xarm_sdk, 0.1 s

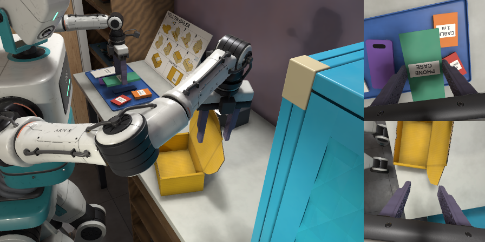R 515 -183 258, -3 21 -98, 100 0 -3, 60. L 298 532 84, 1 0 -100, 28 -96 0, 75. Base. Camera 285 -853 780, 17 81 -56, 98 -19 2
right.set_servo_cartesian([514.5, -183.1, 257.7, -178.4, -11.9, 89.8])
right.set_gripper_position(399)
left.set_servo_cartesian([297.6, 531.6, 84.0, 180.0, -0.7, 16.2])
left.set_gripper_position(497)
base.move(0.0, 0.0, 0.0)

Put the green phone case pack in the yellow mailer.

right.set_servo_cartesian([515.0, -182.8, 257.8, -178.3, -11.8, 89.8])
left.set_servo_cartesian([312.9, 479.8, 102.0, 179.7, 0.0, 6.2])
left.set_gripper_position(432)
base.move(-0.1, -0.2, 0.0)
